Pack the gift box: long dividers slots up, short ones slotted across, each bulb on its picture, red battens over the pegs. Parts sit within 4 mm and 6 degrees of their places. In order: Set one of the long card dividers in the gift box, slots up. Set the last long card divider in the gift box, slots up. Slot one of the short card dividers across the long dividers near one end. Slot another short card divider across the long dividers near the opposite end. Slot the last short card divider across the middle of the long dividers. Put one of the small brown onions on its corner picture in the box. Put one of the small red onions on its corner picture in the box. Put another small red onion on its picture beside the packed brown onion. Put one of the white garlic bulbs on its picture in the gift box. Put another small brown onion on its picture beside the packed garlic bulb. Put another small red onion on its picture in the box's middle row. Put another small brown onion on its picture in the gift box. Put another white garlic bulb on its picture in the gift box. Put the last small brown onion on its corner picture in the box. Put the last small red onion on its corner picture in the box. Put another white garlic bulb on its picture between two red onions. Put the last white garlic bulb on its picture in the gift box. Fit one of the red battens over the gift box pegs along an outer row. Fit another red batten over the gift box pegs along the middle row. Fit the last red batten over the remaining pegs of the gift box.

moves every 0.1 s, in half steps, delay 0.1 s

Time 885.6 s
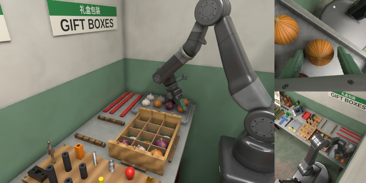C524 R564616458545588486520475405062e568493417

R501498498500502500495
hold
R501498498500500500500
hold
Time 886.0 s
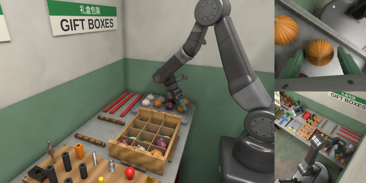C524 R564616458545588486519475405059e568493417

R501498498500500500495
hold
R502500499500500500495
hold
R500500500500500500495
hold
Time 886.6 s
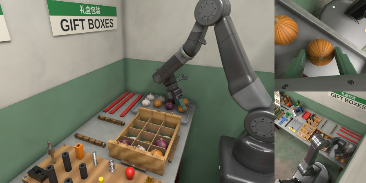C524 R564616458545588486519475405051e568493417

hold
R501500498
hold
R501494498
R501472498
R499448496
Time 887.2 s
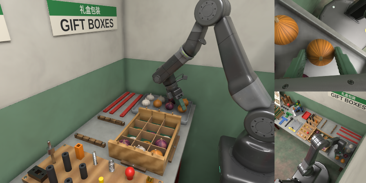C524 R564616458545588486519475405051e568493417

R492436486501496504500
R479434470502494506500
R458442445501488510500
R440454423500484515500
